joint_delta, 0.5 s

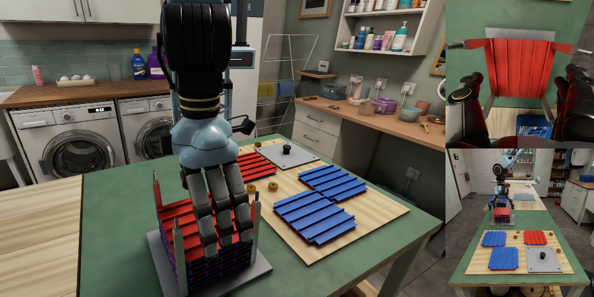R joints 1 58 4 76 -4 46 -20, 869 10 129, 0 0 -100, 92 39 0, 150, tips 0 -88 176, 30 98 175, 0 85 179, -30 98 175. Torso joints 702. Base. Camera 1213 17 413, -89 7 -44, 7 100 1

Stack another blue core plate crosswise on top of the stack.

R462397503561505543540502t500495500i500525483m500505500r500525483 B500500500
